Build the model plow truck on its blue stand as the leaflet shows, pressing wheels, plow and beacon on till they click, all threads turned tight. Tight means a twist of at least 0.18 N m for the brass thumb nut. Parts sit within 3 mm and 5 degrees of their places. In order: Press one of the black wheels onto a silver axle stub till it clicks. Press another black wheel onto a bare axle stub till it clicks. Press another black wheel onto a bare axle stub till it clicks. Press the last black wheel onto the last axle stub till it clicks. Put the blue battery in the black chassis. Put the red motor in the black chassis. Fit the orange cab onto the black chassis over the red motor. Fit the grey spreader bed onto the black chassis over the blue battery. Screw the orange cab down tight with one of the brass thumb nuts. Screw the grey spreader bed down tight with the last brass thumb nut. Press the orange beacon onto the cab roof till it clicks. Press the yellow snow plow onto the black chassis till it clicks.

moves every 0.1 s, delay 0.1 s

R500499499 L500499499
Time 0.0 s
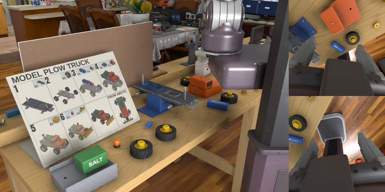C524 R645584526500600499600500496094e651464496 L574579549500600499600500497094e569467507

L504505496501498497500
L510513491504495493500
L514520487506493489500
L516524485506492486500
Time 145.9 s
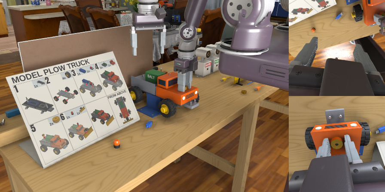C524 R542607498501600500438501422035e568485495 L504562470500600500597500524085e542454441

hold
R501499500500501500465
hold
hold
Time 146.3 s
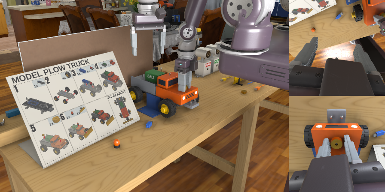C524 R542607498501600500441501419023e568484495 L504562470500600500597500524085e542454441

hold
R501500500500504500500
R501500500500522501500
R501500501500541501500
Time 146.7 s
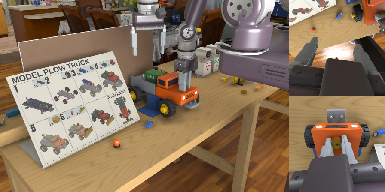C524 R542607498501600500435501424023e568484495 L505562470500600500597500524085e542454441

R501500500500549501500
R501499500500551501500
R501499500500551501500
R501499500500551501500
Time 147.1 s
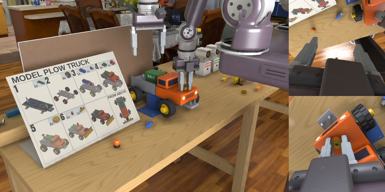C524 R542607498501600501401501488023e568484495 L504562470500600500597500524085e542454441

R501499500500551501500
R501499500500552501500
R500499500500552501500
R500499500500551501500
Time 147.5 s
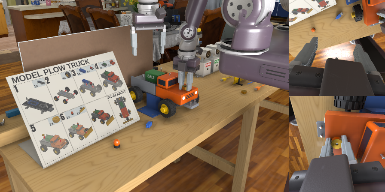C524 R542607498501600500421501562023e568485495 L504562470500600500597500524085e542454441

R500499500500551501500
R499499500501551501500
R499499500501551501500
R499499500500551501500
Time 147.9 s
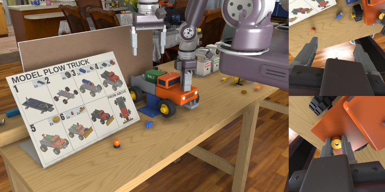C524 R543607498501600500497500600023e568485494 L505562470500600500597500524085e542454441

R499499500501551502500
R499499500501552502500
R499499501500552501500
R499499501500551501500
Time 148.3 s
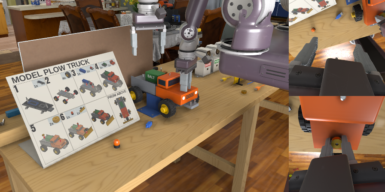C524 R543607498501600501562499579023e569485494 L505562470500600500597500524085e542454441

R499499501500551501500
R499499501500551501500
R499499501500551501500
R499499501501551501500
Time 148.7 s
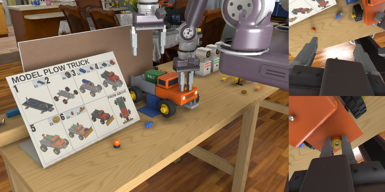C524 R542607497501600500599499513023e569485494 L504562470500600500597500524085e542454441

R499499501501552501500
R499499501501552501500
R500499502501551501500
R500499502501551501500
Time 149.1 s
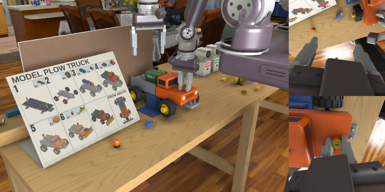C524 R542607497501600500579499438023e569485494 L504562470500600500597500524085e542454441

R500499502501551501500
R500499501501548501500
R500499501501529501500
R501499501501510501500
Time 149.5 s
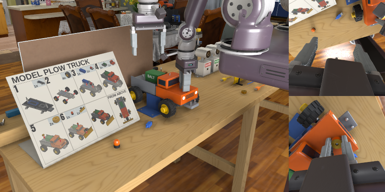C524 R542607498501600500517500401023e569485495 L505562470500600500597500524085e542454441

hold
hold
R501499500501499501512
hold
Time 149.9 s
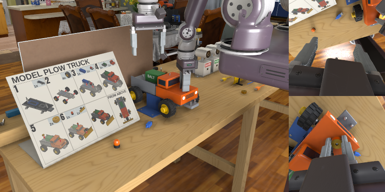C524 R542607498501600500515500401023e569485495 L504562470500600500597500524085e542454441

hold
hold
R501499500500497500500
R501499500500478500500
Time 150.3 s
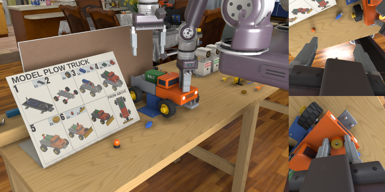C524 R542607498500600501516501401035e569485494 L504562470500600500597500524085e542454441

R502499500500459500500
R502499500500451500500
R501499500500449500500
R502499499501449500500
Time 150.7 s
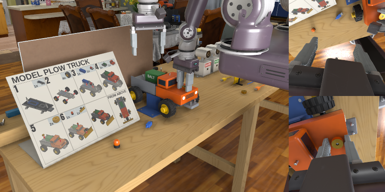C524 R542607498500600500570500428035e569485494 L504562470500600500597500524085e542454441

R502500499501449500500
R502500500500449499500
R502499500500449499500
R502499500500449500500
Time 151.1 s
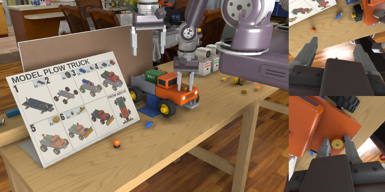C524 R542607498501600501600499509035e569485494 L504562470500600500597500524085e542454441

R502499500500449500500
R502499500500449499500
R501499501500449499500
R501500501500448500500
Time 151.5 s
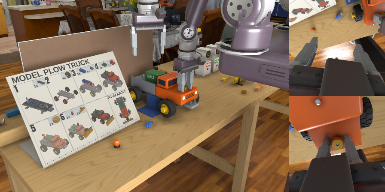C524 R542607498501600501564499576035e569485494 L504562470500600500597500524085e542454441

R502500500500448500500
R502499500500449500500
R501499501500449500500
R501499501501449500500
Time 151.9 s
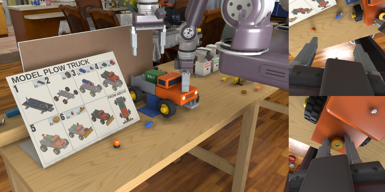C524 R542607498500600500501500600035e569485494 L504562470500600500597500524085e542454441

R502499500501449500500
R501499500500449499500
R500499500500449499500
R501499501500449500500
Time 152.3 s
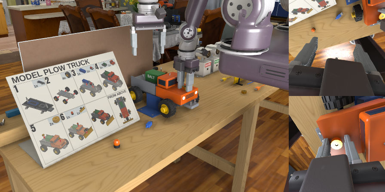C524 R542607498501600500430500572035e569485495 L504562470500600500597500524085e542454441

R501499501500449501500
R500499500500448500500
R501499499501448500500
R501499499501449500500
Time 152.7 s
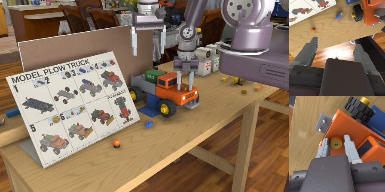C524 R542607498500600501400500491035e569485495 L504562470500600500597500524085e542454441

R501499500500449500500
R500499500500449500500
R501500500500453500500
R501500500500471500500
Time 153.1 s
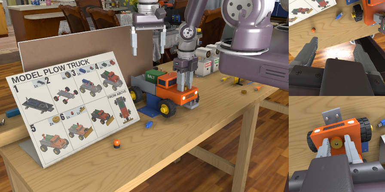C524 R542607498500600501434501425035e569485495 L504562470500600500597500524085e542454441

R501499500500490500500
hold
hold
R501499500500500500465
hold
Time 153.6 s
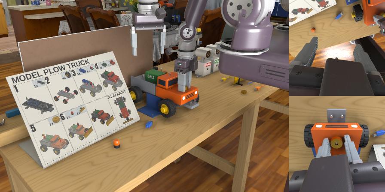C524 R542607498500600501441501419035e569485495 L504562470500600500597500524085e542454441

hold
hold
R502500500500504500500
R502500500500523501500
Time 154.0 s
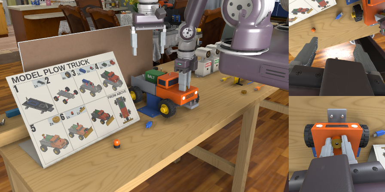C524 R541607498501600501441501419023e569485495 L504562470500600500597500524085e542454441

R502500500500542501500
R502500500500550500500
R502500499500552501500
R502500499500553501500
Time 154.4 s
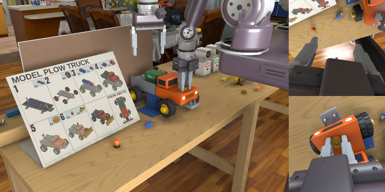C524 R542607499501600501408501460023e569485495 L505562470500600500597500524085e542454441

R501499499499553501500
R501499499499552501500
R500499499500552501500
R500499499500552501500
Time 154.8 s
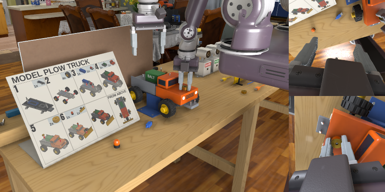C524 R542607499501600501407501538023e569485495 L505562470500600500597500524085e542454441

R499499499500552501500
R499499499500552501500
R499499499500552502500
R499499500500552502500
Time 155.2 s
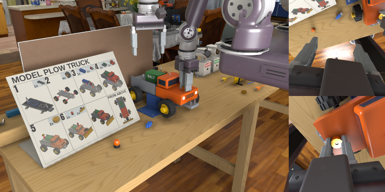C524 R543607498501600500462500593023e569485495 L505562470500600500597500524085e542454441

R498499500500552501500
R498499500500552501500
R498499501501552501500
R498499501501552501500
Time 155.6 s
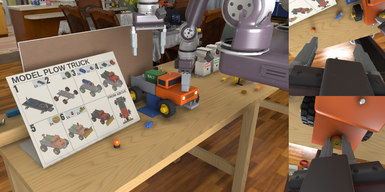C524 R543607497501600500549499587023e569485494 L505562470500600500597500524085e542454441

R498499501501552501500
R498499502501552501500
R498499502501553501500
R499499502501552501500
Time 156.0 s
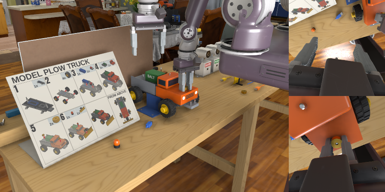C524 R542607497501600500593499536023e569485494 L505562470500600500597500524085e542454441

R499499502501552501500
R499499502501552501500
R500499502501552501500
R500499502501552501500
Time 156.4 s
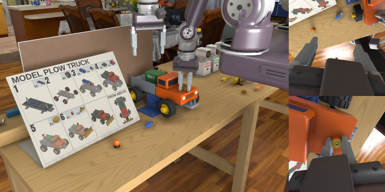C524 R542607497501600500591499458023e569485494 L504562470500600500597500524085e542454441

R500499502501549501500 L502499500
R501499502500531501500
R501499501500512501500
hold
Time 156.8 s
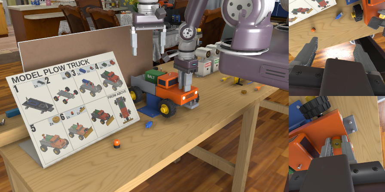C524 R542607498501600500548500412023e569485494 L505562470500600500597500524085e542454441

hold
R500499501501502500540
R500499501501502500540
R500499501500501500540
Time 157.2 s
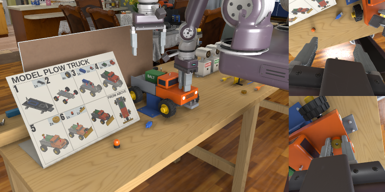C524 R542607498501600501546500411023e569485494 L505562470500600500597500524085e542454441

R502499500500500500512
R502497500
R502486499
R504474502500498500500
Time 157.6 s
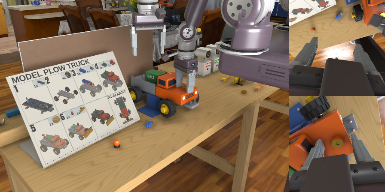C524 R542606498501600501545500411065e570485494 L504562470500600500597500524085e542454441

R514469512500492500500
R525471523500487500500
R534479531500485500500
R537487535500485500500
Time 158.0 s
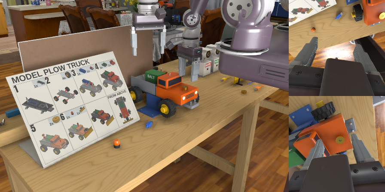C524 R547594503500600501555501416065e577474497 L504562470500600500597500524085e542454441

R538492536500484499500
R539496536501484499500e517490526 Le500501500
R540498537501484499500
R540498537501484499500
